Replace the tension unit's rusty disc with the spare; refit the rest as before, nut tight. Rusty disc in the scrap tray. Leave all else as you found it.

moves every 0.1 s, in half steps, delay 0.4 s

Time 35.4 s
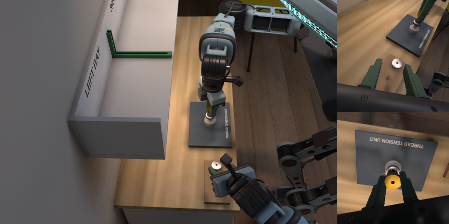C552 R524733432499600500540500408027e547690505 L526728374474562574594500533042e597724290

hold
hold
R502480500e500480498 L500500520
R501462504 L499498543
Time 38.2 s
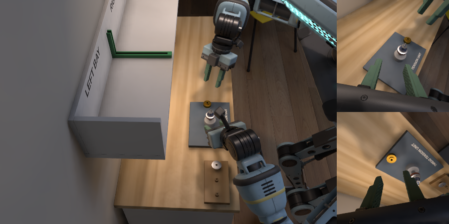C552 R526724457477593471576499435040e567694542 L526727411474562574595501533042e572732313

R491578486
R495556493
R498530498
hold
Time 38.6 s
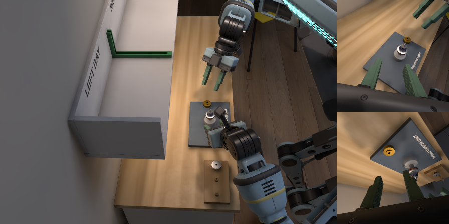C552 R524730455465582455579500439040e574701548 L526727411474562574595501533042e572732313

hold
hold
R499510504500500500497e503496505
R499522506498500500497
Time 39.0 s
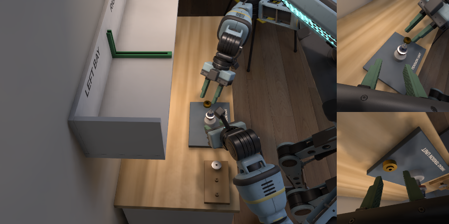C552 R523742452465582455579500439040e574708547 L526727411474562574595501533042e572732313

R499526504
R500524500500500500500
R500518500
R500510500
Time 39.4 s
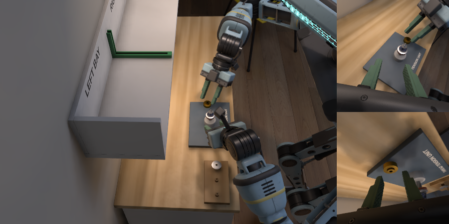C552 R523744453465582455579500439037e574707547 L526727411474562574595501533042e572732313

hold
hold
R500500498500500500463
hold
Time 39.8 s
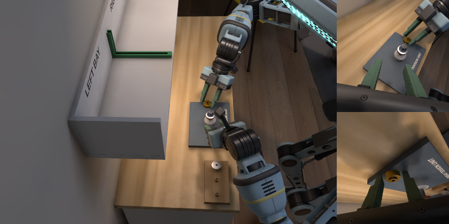C552 R523749453465582455579500438037e575709547 L526727411474562574595501533042e572732313

hold
hold
hold
hold
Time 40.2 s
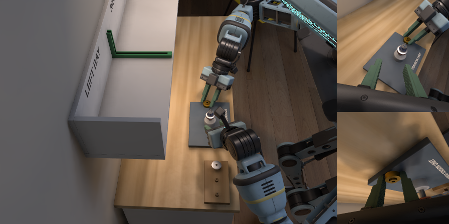C552 R522749453465582455579500438029e575710547 L526727411474562574595501533042e572732313

R502478500
R504458501502500498500
R508458502510500492500
R512470501520500486500
R512480503527500481500
R512488501529500478500
